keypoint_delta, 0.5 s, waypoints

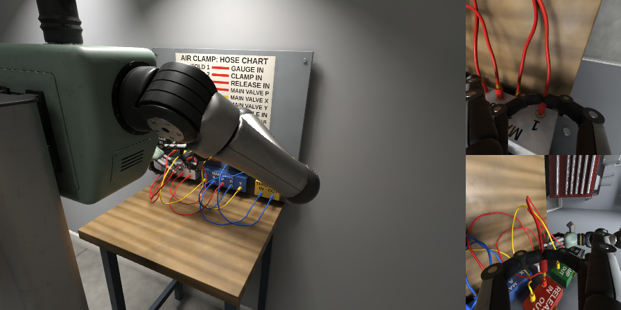R -175 388 889, -64 66 39, -61 -75 26, 0, tips 0 -11 128, 23 87 142, 0 6 130, -23 79 145. L -324 557 1123, 36 93 0, -86 33 38, 1, tips 0 11 129, 23 -98 134, 0 -8 131, -23 -94 135. Base. Camera 604, 1 37 93, 100 -3 0

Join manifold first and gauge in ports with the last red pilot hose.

R501501502500500500500500500t500519486i500502499m500471474r500500500 L508488519507497504499500507t500491494i500505504m500514491r500502501 B500500500
